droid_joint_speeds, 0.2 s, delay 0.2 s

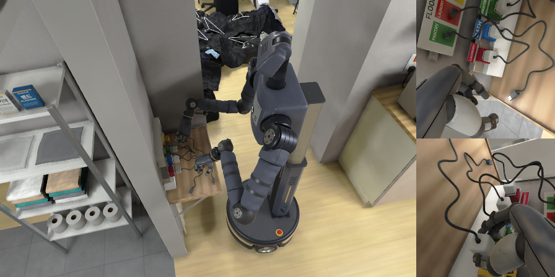R joints 7 12 -2 102 47 -78 -101, 515 -174 104, 55 -2 -83, -8 99 -7, 27, tips 14 25 125, 24 67 125, 6 68 125, -10 43 56, -22 42 51. L joints 32 37 -73 133 1 -95 42, 391 113 165, 17 34 -93, -89 45 0, 15, tips 15 -26 124, 15 -68 125, 7 -44 74, -10 -40 66, -22 -39 60. Torso joints 846. Base. Camera 331 887 1385, 1 -63 -78, -100 5 -6

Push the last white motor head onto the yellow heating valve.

[0.00, 0.00, 0.00, 0.00, 0.00, 0.00, 0.00, 0.88, 0.000, 0.000, 0.000, 0.000, 0.000, 0.000, 0.000, 0.000, 0.000, 0.000, 0.000, 0.000, 0.000, 0.000, 0.000, 0.00, 0.00, 0.00, 0.00, 0.00, 0.00, 0.00, 0.84, 0.000, 0.000, 0.000, 0.000, 0.000, 0.000, 0.000, 0.000, 0.000, 0.000, 0.000, 0.000, 0.000, 0.000, 0.000, 0.001, 0.000, 0.000, 0.00]
